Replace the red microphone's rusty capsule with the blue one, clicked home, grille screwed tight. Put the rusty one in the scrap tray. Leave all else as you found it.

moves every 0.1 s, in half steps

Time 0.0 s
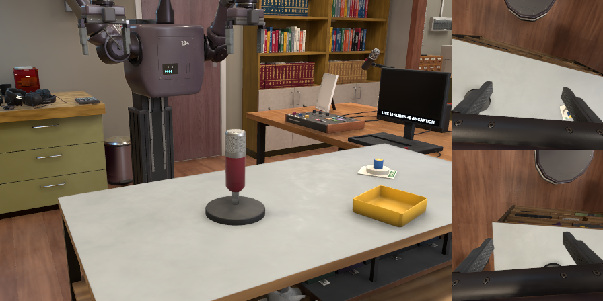C516 R414512553500600500580500561110e364447610 L514512582500600500580500560110e506450660

R501498504 L501500504
B503498497
B510494491
B520487481
B529480472
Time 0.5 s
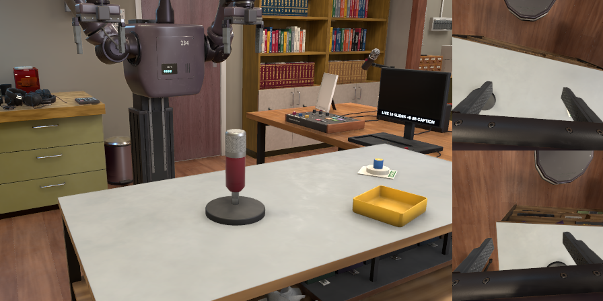C516 R410511549500600500582500557110e362447607 L511512573500600500582500557110e506450652

L498502491 B536475465
B542471460
B545469457
B546468455
B545468456
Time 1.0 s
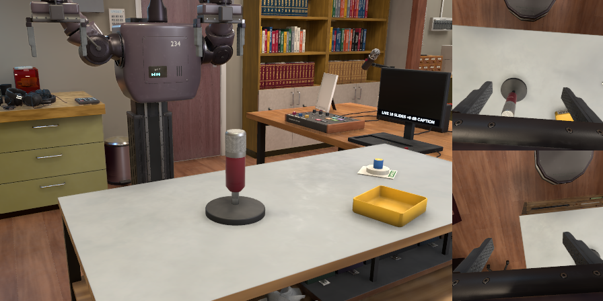C516 R392512526500600500589500545110e352447591 L495513535500600500589500545110e500450614

B542470458
B537474463
B531479470
B523485478
B513491487
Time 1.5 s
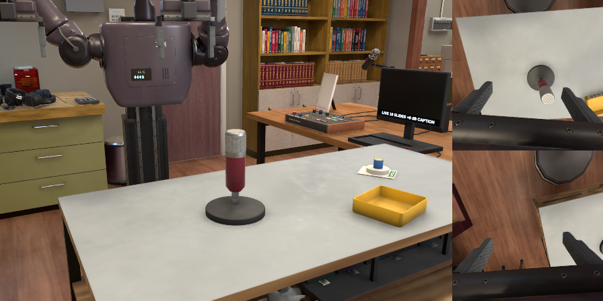C516 R371512508500600500595499533110e341447580 L475513504500600500595499533110e492449583

R504496508
hold
hold
hold
hold
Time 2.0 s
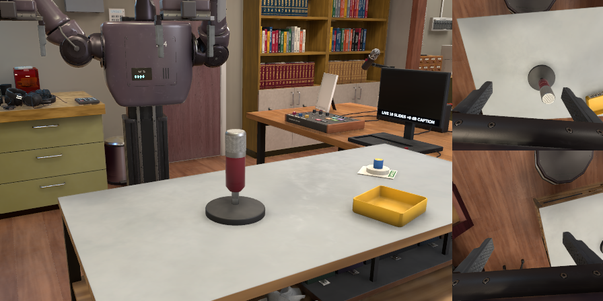C516 R371512509500600500595500533110e341447579 L475512505500600500595500532110e491449581

hold
hold
hold
hold
hold
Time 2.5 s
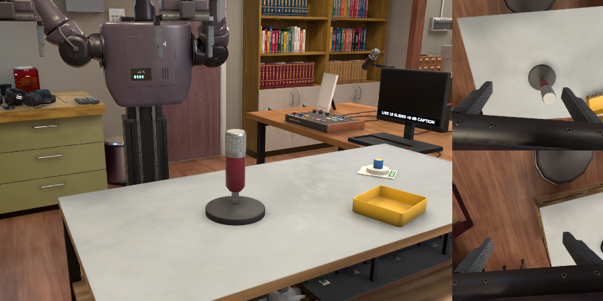C516 R371512509500600500595500533110e341447579 L475512504500600500595500532110e491449581

E504501
E523504
E553509
E587514
E613518
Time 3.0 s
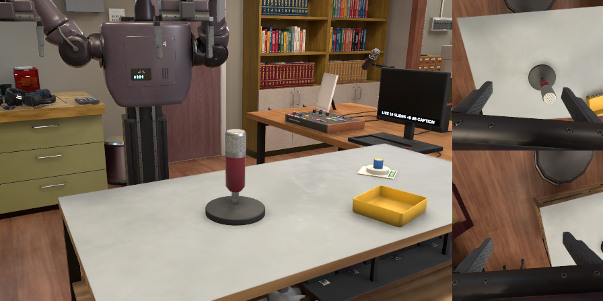C516 R371512509500600500595500532110e341447579 L475512504500600500595500532110e491450581

E625520
E621519
E600516
E566511
hold
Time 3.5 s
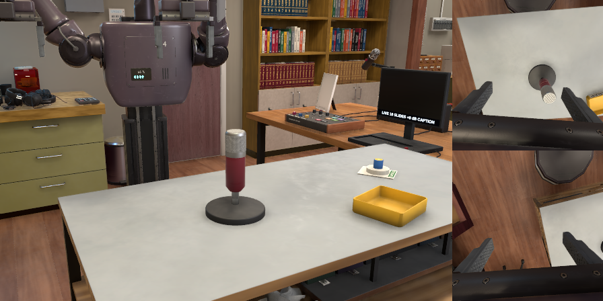C516 R371512509500600500595500533110e341447579 L475512504500600500595500532110e491450581

hold
hold
hold
hold
hold
R504508507500498497480 L506504500500520500460
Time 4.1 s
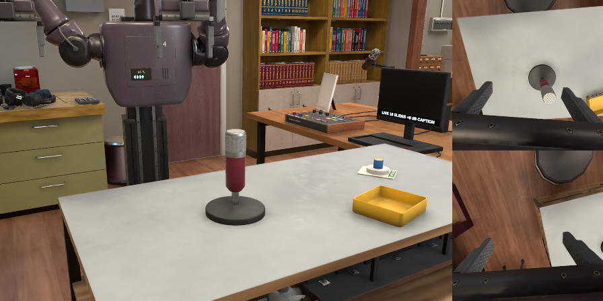C516 R371512509500600500595499533110e341447579 L475513504500600500595500530110e491450581

R507522513500494494500e480512506 L511508497500544500460
R511544520499488487500e460526511 L514510494500572500460
R517564528499484482500e435550508 L516512493500594500500
R524582533497480477500e421572502 L518516490500602500460
R529592533495476475500e424582502 L523520489499604501500
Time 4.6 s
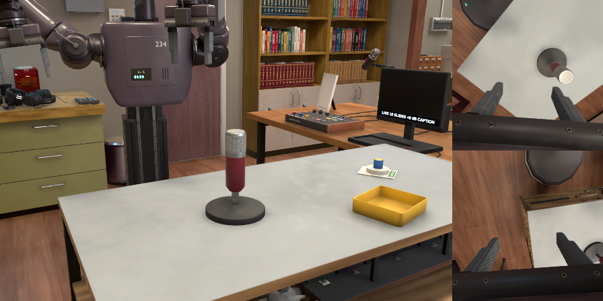C516 R375529515516599500588486546090e327458581 L479516501500600500589500454071e491448583

R538594533493474473500e429588499 L526522486499606501500e510510487
R545592531493476473500e439590495 L530524485500606500500e510516476
R549592524493476473500e455582491 L528524483500606500500e509518475
R554590520492476474500e469566488 L528524483500606500500e509518477
R561586516489478474500e480552483 L527524485499606501500e509520477
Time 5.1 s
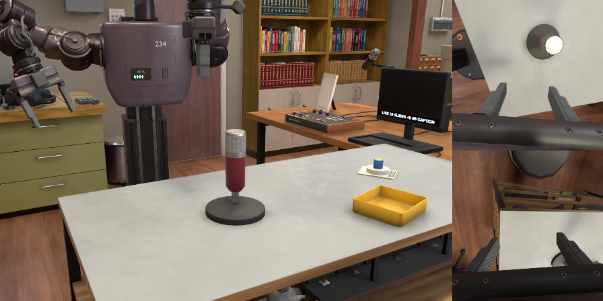C516 R388555521541591500568470566090e312481580 L486523496500600501508501400066e494451579

R566580510489478474500e487544470 L528524486499606501500e510522476
R574574501489480474500 L528524486499606499500e509524475
R579570492487480476500 L527524485499606499500e507524473
R584562485485482476500 L524524485500606500500e507526473
R589552479485484476500 L526524486500606500500e507528473
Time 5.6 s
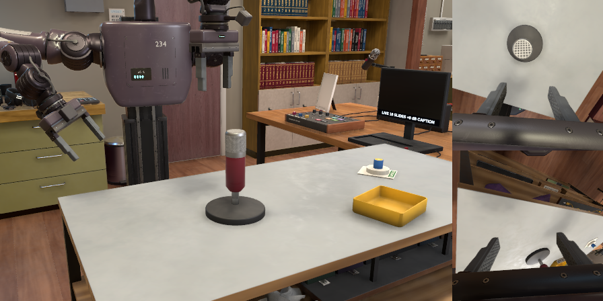C516 R410575519561579500546465582090e310497567 L493530491500600500420500440066e497457573

R595542474485484476500 L527524487500606500500e506528475
R598534468485484479500 L527526487500606500500e506530475
R598524465485486479500 L526526486500606500500e504532473
R601516463483486477500 L526526486500608500500e503532475
R601510460483486477500 L524526487500608500500e503532477
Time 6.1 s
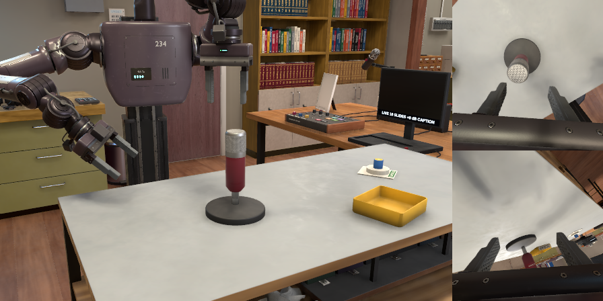C516 R438582509577563500525469592090e319531551 L500538486500600500407500536066e500464567

R599504458482488479500 L523526489499606501500e503528480
R598498457480490477500 L520524492499606501500e502526482
R598492457480490477500 L517520494500606500500e499526482
R598486454482490479500 L513518496500606500500e497524483
R597482453480490477500 L510516499500602500500e499520487
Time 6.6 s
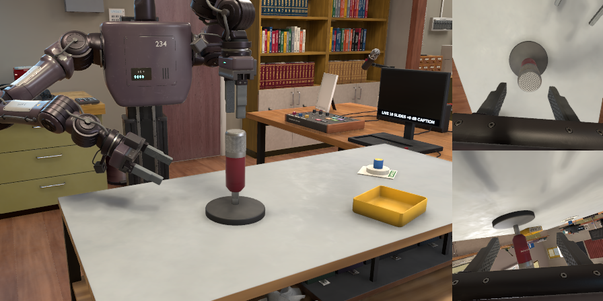C516 R465581496589546499510482598090e338550540 L505544483500600500480500598066e501469563

R595480451480492477500 L508514500500582500500e499516490
R591478453480494477500 L504510501500556500500e500514494
R581476457480494480500 L501504504500528500500
R568476461483496483500
R548480472489498489500
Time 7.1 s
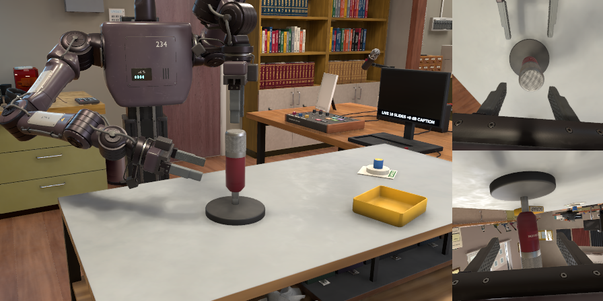C516 R487576484596528499501498600090e359555532 L506546482500600501515499599066e501471563

R527488485493498493500
R511494494496500496500
hold
hold
R499498501
hold
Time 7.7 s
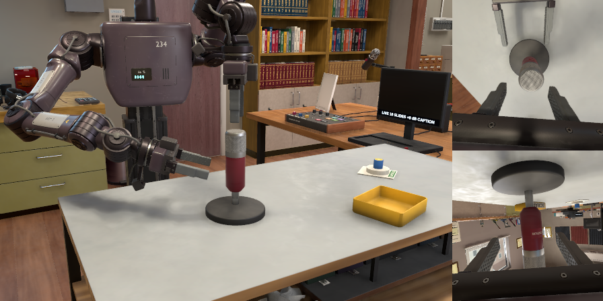C516 R490575483597526499501500600090e363555531 L505546483500600501515499599066e501471563

hold
L500500506
L500500508
R499496504
hold
hold
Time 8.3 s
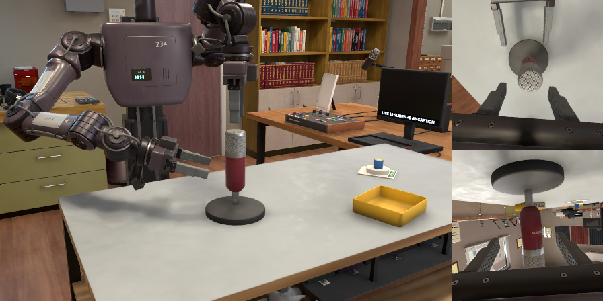C516 R490574483597526499501500600090e362555531 L505546483500600501515499599066e502470563

hold
R525508509500500500472 L499522510500516500500
R552516513 L496544513500530500500
R571520512 L497562511499540501500
R573518506 L501566507499544501500
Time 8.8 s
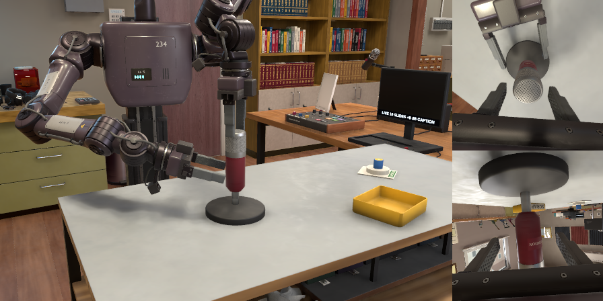C516 R501578484597526499501500600087e370557530 L505556484500600500538500593066e506471563

R564516505 L500558506500542500500
R545510503500500500460 L500540503500534500475
R523504503500500500472 L497518503499520499500
hold
L499498504
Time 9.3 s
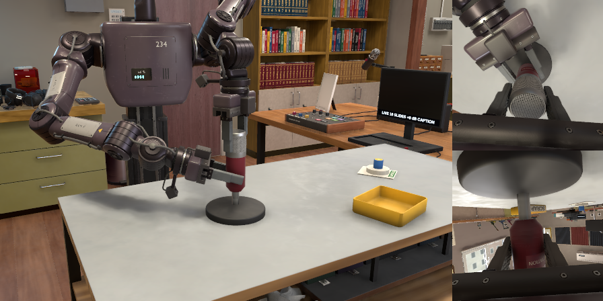C516 R509581484597526500501500600046e380557529 L505564485501600500556500583048e507473563

hold
hold
hold
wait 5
L501500501499450501500
L501500501499402501500
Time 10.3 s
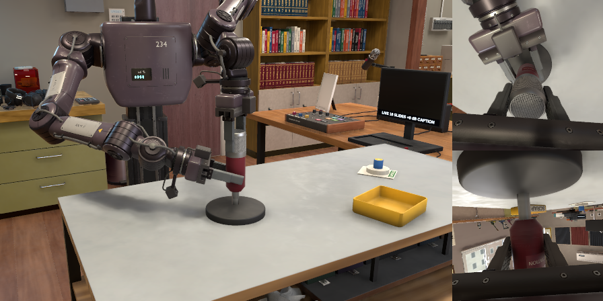C516 R509581484597526500500500600046e380557529 L505564484500600500534500594047e508474562

R500496503 L501500501499386501500
L500500503499384501500
L501500504499384501500
L501500504499384501500
L501500504500384500500
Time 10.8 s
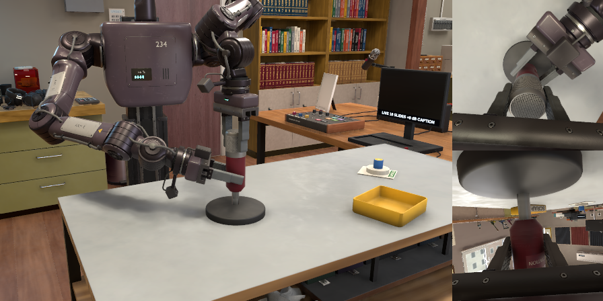C516 R509581484597526500500500600046e380557529 L505564484500600501433500574047e511481560

L500500506500384500500e500522492
L500500506499386499500e499510496
L500500506500386500500e494510494
L500500506500384500500e493506496
L499500507499384499500e493504496
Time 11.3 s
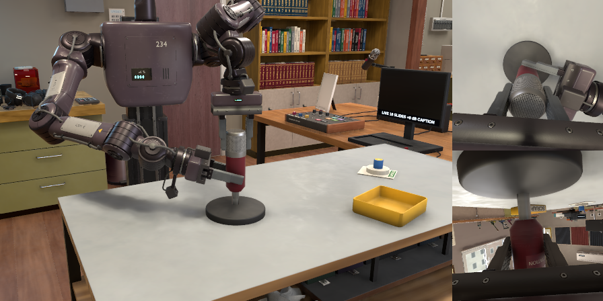C516 R509581484597526500500500600046e380557529 L505564484500600500403500474047e512483559

Re503494494 L499500507500386500500e494508494
L499500507500386500500e493510493
L497500506500386500500e493508493
L497500506500386500500e490506493
L497500506500386500500e490506493
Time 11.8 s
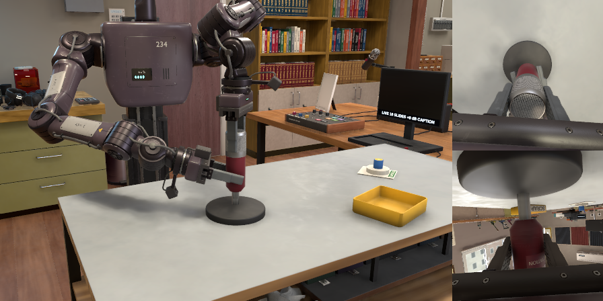C516 R509581484597526500500500600046e380556529 L505564484500600500478500403047e513483560

L497500506501386499500e487506493
L496500504500386500500e489506491
L496500504500386500500e487504493
L496500504500386500500e486506491
L497500503500386500500e487510490
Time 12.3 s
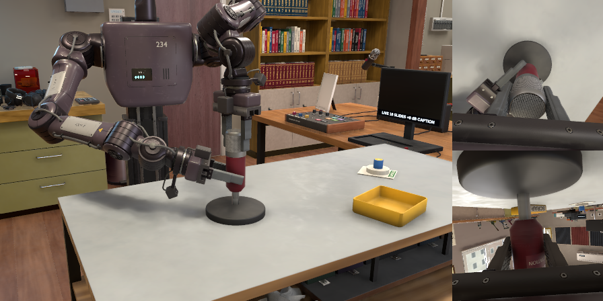C516 R509581484597526499501500600046e380556529 L505563485500600500576500435047e513482560

L497500503500386500500e487508490
L497500503500384500500e487508490
L497500503500384500500e487510490
L499500501500386500500e487512490
L499500501500386500500e489512491
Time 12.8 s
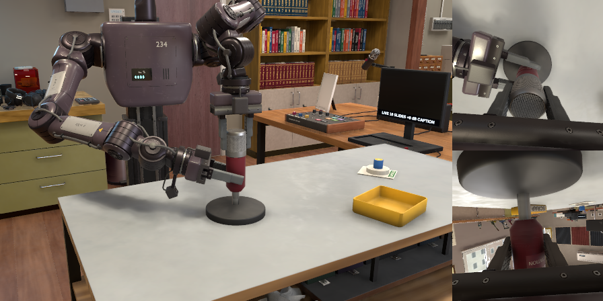C516 R509581484597526499501500600046e380556529 L505563485500600500593500537047e513483560

L499500501500392500510
L500500503500432500500
hold
L500500503
hold
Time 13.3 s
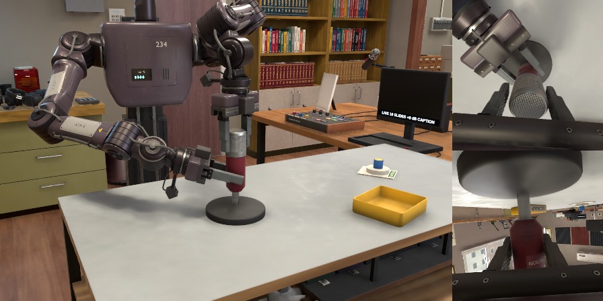C516 R509581484597526499501500600046e380556529 L505564484500600500571500570057e513485559

hold
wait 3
L500496506
hold
hold
hold
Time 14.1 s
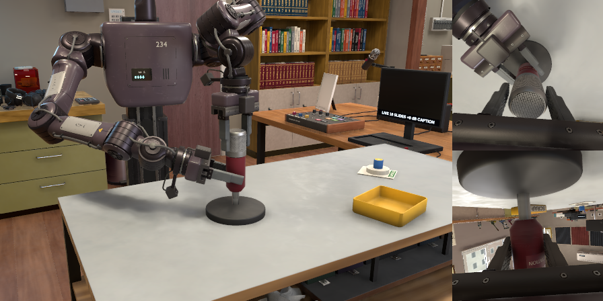C516 R509581484597526499501500600046e380556529 L505563484500600500571500570057e513485559

L499500504500548500500
L499500504500596500500e487486501
L499498504499612501500
L500498506500614500500
L500498506500614500500
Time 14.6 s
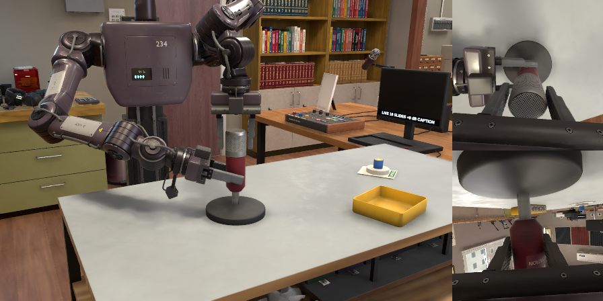C516 R509581484597526499501500600046e380556529 L505563485500600500599500488057e512480560

L499498504500614500500e487496498
L501498504500614500500e490504496
L499500504500614500500e492506494
L499498504500616500500e492506494
L500498506500616500500e492506494
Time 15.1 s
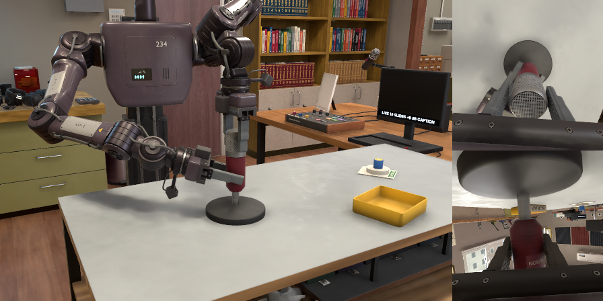C516 R509581484597526499501500600046e380556529 L505563485500600500536500407057e511479561

L500498506500614500500e493510493
L499498504500614500500e493510493
L500500503500614500500e492508494
L499500504500614500500e492506494
L500498506500614500500e493506496
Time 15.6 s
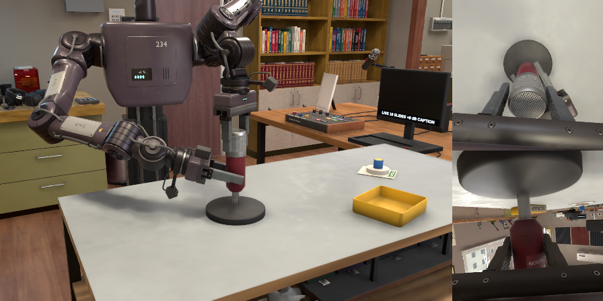C516 R509581484597526499501500600046e380556529 L505563485500600500434500425057e510479561

L501498504500616500500e494510494
L500498503500616500500e494510494
L499498504499614501500e494506494
L499500504500614500500e493506496
L501498504500614500500e493510493
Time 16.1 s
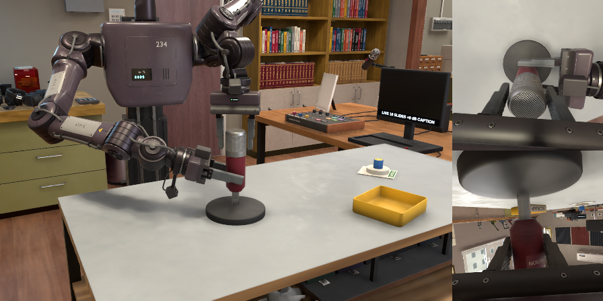C516 R509581484597526499501500600046e380556529 L505563484500600500403500524057e511478561

L500498503500614500500e492508494
L499500504500614500500e494510494
L499498504500614500500e493506496
L500498506500614500500e494506494
L500498506500616500500
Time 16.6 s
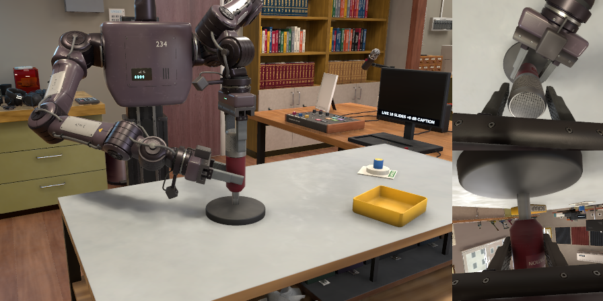C516 R509581484597526499501500600046e380556529 L505563484500600500475500597057e511478561

L500500506500614500500
L500498503500616500500
L500498503500606500485
L499498504500566500500
L499498504500522500500
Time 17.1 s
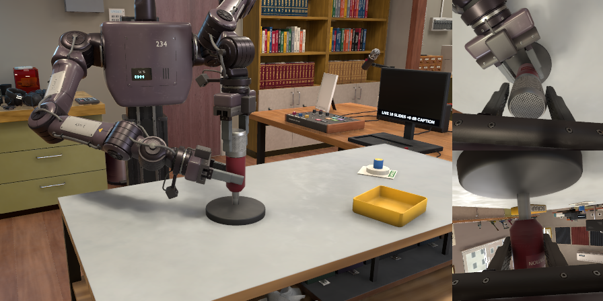C516 R509581484597526499501500600046e380556529 L505563485500600500556500583057e507473563

hold
hold
hold
hold
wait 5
L500498503500452500500
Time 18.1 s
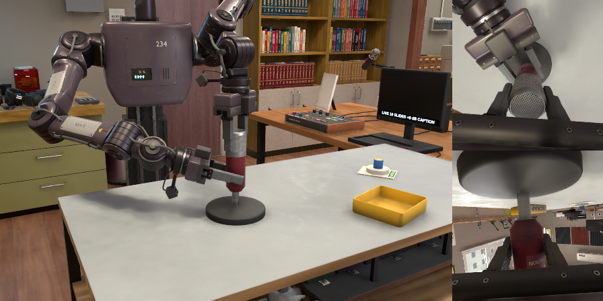C516 R509581484597526499501500600046e380556529 L505563484500600500556500583048e507473563

L500496503500404500500
L500496503500388500500
L500494503500386500500
L500492503500386500500
L500492503500386500500
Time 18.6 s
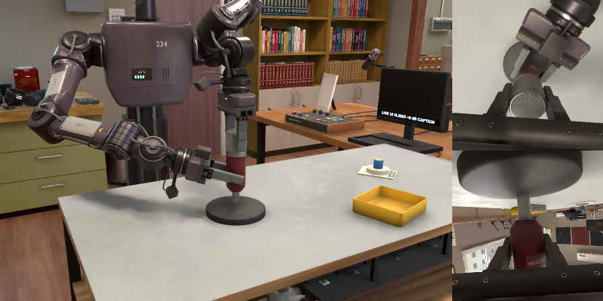C516 R510581484597526499501500600046e380556529 L505563484500600501450499587048e510479560

L499492504499386499500
L499492507499386499500e497516491
L499492507500386500500e492508494
L497492506500384500500e487506493
L497492506500384500500e487506493
